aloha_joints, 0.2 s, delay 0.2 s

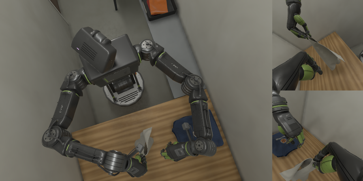R joints 119 28 -89 81 96 -73 49, 555 -50 474, -5 24 -97, 98 21 0, 0, tips 16 38 125, 22 50 126, 7 46 124, -13 47 122, -28 49 109. L joints 105 23 -77 51 119 -90 -50, 571 106 418, 0 1 -100, -8 100 1, 0, tips 11 -65 112, 20 -40 122, 4 -90 125, -12 -91 122, -27 -91 108. Torso joints 444. Base. Camera 323 18 1218, -11 5 -99, 41 91 0
[1.828, 0.405, -1.352, 0.897, 2.073, -1.570, -0.874, 0.00, 0.011, -0.065, 0.112, 0.020, -0.040, 0.122, 0.004, -0.090, 0.125, -0.012, -0.091, 0.122, -0.027, -0.091, 0.108, 2.071, 0.495, -1.546, 1.409, 1.676, -1.270, 0.858, 0.00, 0.016, 0.038, 0.125, 0.022, 0.050, 0.126, 0.007, 0.046, 0.124, -0.013, 0.047, 0.122, -0.028, 0.049, 0.109, 0.444, 0.000, 0.000, 0.000]

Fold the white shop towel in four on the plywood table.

[1.828, 0.405, -1.352, 0.897, 2.073, -1.570, -0.874, 0.00, 0.020, -0.075, 0.106, 0.019, -0.029, 0.116, 0.004, -0.090, 0.125, -0.012, -0.092, 0.122, -0.027, -0.092, 0.108, 2.071, 0.495, -1.546, 1.409, 1.675, -1.271, 0.858, 0.00, 0.020, 0.076, 0.106, 0.019, 0.029, 0.115, 0.005, 0.038, 0.120, -0.013, 0.047, 0.122, -0.028, 0.049, 0.109, 0.444, 0.000, 0.000, 0.000]
